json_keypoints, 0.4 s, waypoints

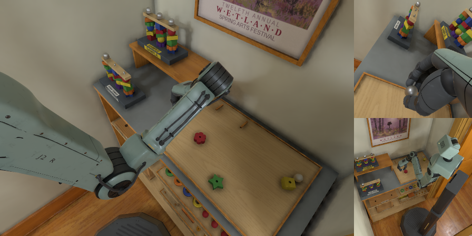R 504 -113 141, -1 -1 -100, 62 78 -1, 18, tips 19 37 148, 31 74 149, 7 74 150, -13 51 68. Base. Camera 55 -283 678, 59 25 -76, 39 -92 0
{"arm": {"points": [505.1, -112.0, 260.9, 492.5, -127.7, 141.1, 516.1, -97.9, 140.7], "thumb": [19.5, 36.8, 148.2], "index": [30.9, 74.1, 149.3], "middle": [7.5, 73.8, 149.8], "ring": [-13.5, 51.5, 67.7]}, "base": [0.0, 0.0, 0.000]}

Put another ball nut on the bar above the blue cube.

{"arm": {"points": [557.7, 18.2, 295.3, 552.9, 7.9, 175.3, 562.2, 29.0, 175.3], "thumb": [20.4, 48.4, 145.1], "index": [29.8, 67.8, 147.3], "middle": [7.5, 68.4, 147.4], "ring": [-13.5, 51.6, 67.7]}, "base": [0.1, 0.0, 0.000]}
